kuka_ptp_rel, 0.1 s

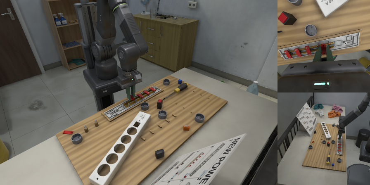R joints -8 28 112 -1 39 6, 421 -14 74, 1 -1 -100, 5 -100 1, 15. Torso joints 424. Base. Camera 1012 -306 556, -71 41 -58, 52 86 -3

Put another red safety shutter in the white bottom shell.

PTP_REL {A1 -0.83, A2 0.67, A3 0.55, A4 -0.23, A5 -1.01, A6 -0.72}
GRIP(0.2)
